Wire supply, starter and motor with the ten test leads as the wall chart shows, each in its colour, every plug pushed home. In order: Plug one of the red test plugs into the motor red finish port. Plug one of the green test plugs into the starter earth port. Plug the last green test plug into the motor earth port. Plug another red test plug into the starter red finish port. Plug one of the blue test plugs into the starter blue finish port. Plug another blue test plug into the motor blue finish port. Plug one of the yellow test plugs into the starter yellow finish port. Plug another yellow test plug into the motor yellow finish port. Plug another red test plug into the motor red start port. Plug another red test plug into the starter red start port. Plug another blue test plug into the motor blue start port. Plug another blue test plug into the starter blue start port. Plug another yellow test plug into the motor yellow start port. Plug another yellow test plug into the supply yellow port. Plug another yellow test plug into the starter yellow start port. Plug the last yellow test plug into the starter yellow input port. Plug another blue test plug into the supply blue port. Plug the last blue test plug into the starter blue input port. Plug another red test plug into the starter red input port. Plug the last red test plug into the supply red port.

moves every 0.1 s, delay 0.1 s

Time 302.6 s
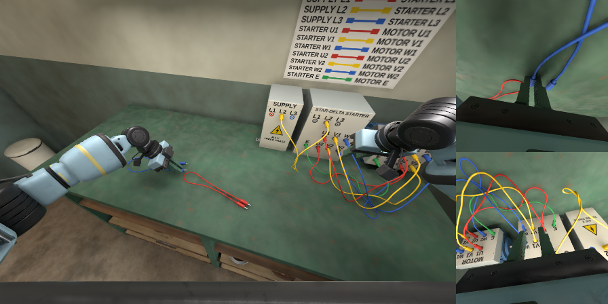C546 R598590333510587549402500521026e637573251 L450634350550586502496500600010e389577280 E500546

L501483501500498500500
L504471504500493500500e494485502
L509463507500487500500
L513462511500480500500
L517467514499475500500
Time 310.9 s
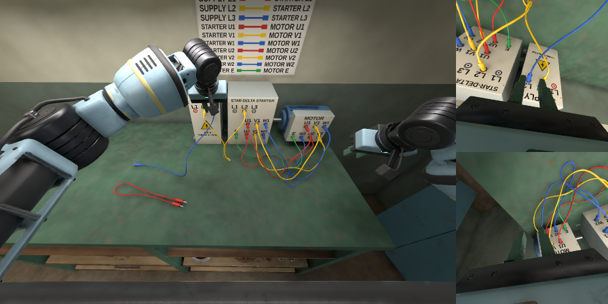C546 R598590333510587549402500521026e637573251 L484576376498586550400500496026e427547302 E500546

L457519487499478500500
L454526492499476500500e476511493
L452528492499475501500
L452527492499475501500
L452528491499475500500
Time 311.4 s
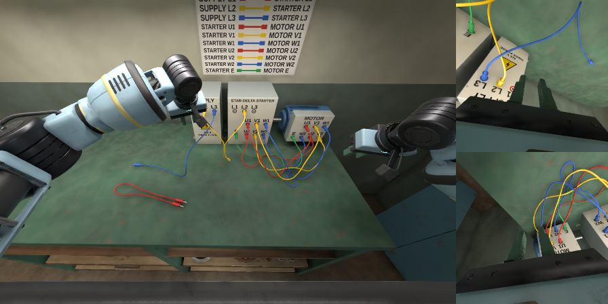C546 R598590333510587549402500521026e637573251 L462585368479586546410500457026e412552298 E500546

L452527492500474500500
L452527492500475500500e482512491
L453527492499475500500e483510491
L452528491499475501500e485512491
L454527492500476501500e487512491
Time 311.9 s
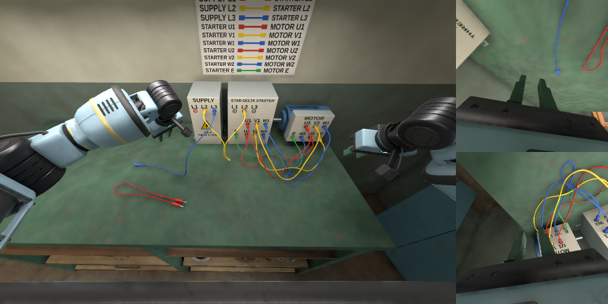C546 R598590333510587549402500521026e637573251 L433601362459587528443500418026e401561292 E500546

L454527492500476500500e488512490
L457526492500477500500e490511491
L458527492499478500500e492510492
L465528493499481500500
L475527495500486500500
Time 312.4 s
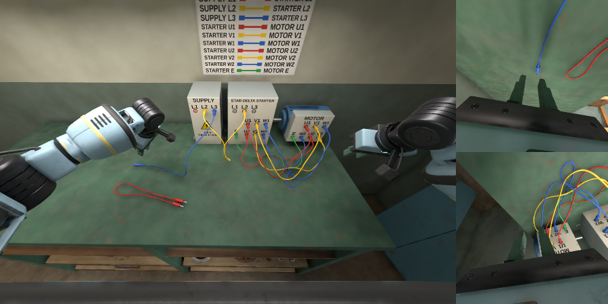C546 R598590333510587549402500521026e637573251 L409616358451587508483500401026e396568288 E500546

L487523497500493500500
L495514499500497500500
L499506500
hold
hold
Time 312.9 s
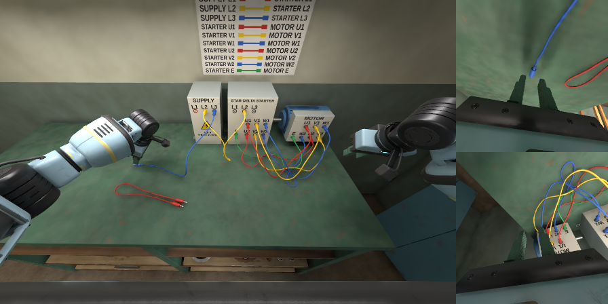C546 R598590333510587549402500521026e637573251 L404625357451587503494500400026e396571287 E500546

hold
hold
L498506500500501500500
L495511500
L492516500500501500500
L492516500501502500500
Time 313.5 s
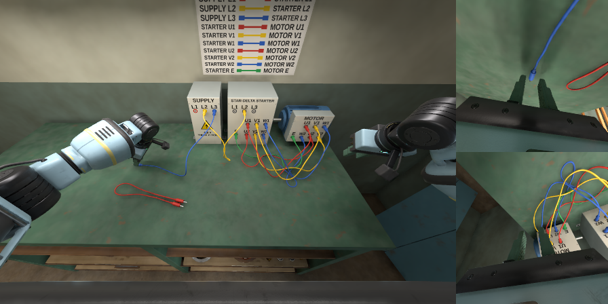C546 R598590333510587549402500521026e637573251 L402629357450587504492500400026e396573286 E500546

L494514500
L496509500500501500493
hold
hold
hold
L500501500500500500481
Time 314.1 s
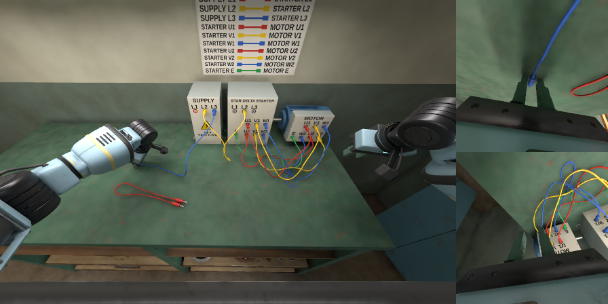C546 R598590333510587549402500521026e637573251 L400633357450587505490500400019e395574285 E500546

hold
hold
hold
L500500501
L500493501
L500483501
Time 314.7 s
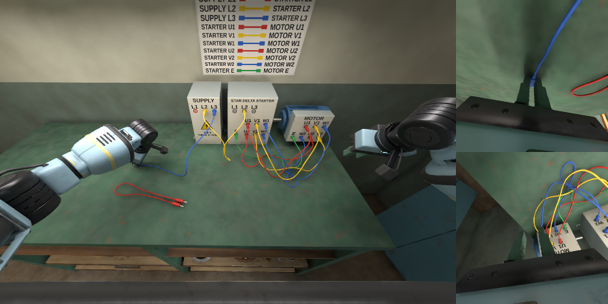C546 R598591333510587549402500521026e637573251 L400632357450587505490500400010e395574285 E500546

L499469500e492484501
L499459500
L499454500
L500453500
L500454500
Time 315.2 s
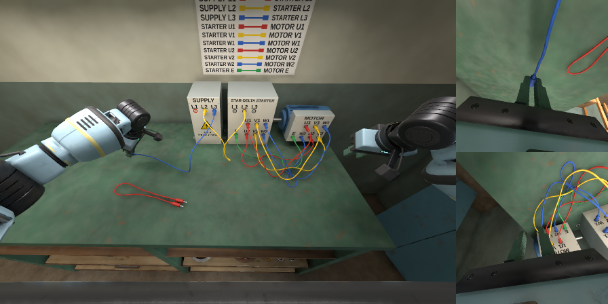C546 R598590333510587549402500521026e637573251 L400613357451587505490500400010e392566286 E500546

L500453500e498478503
L500452500500500501500e498471504
L502451500500501501500e498463503
L512454501500507500500e500461503
L523460503500513500500e502461501
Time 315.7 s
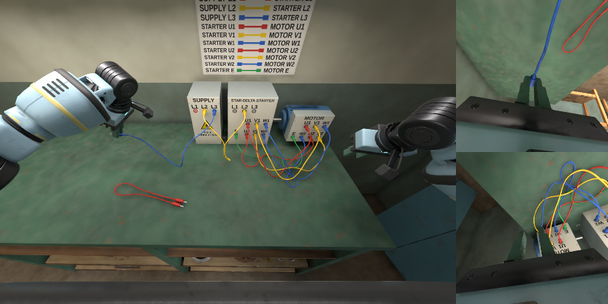C546 R598590333510587549402500521026e637573251 L402585357450587507486500401010e391548287 E500546

L535477503500520500500e504472502
L543492504500525500500e506489504
L547501505500527500500e508497505
L548502505500527499500
L550502505500528499500
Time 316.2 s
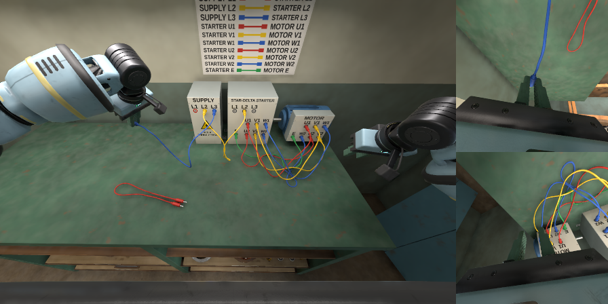C546 R598590333510587549402500521026e637574251 L422579359457586526449500414010e393541289 E500546

L551504504500529500500
L551502505500529500500
L550502505500528499500e512500507
L547502504500527499500e513498507
L542502503500524500500e512505506
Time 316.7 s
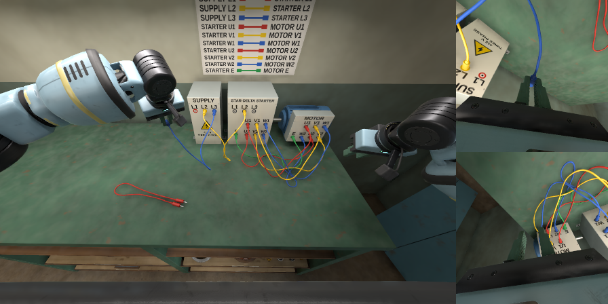C546 R598590333510587549402500521026e637573251 L452581362478587545410500456010e401541294 E500546

L531501502501518499500
L519503501500511499500
L508500501500505500500
hold
L500500500
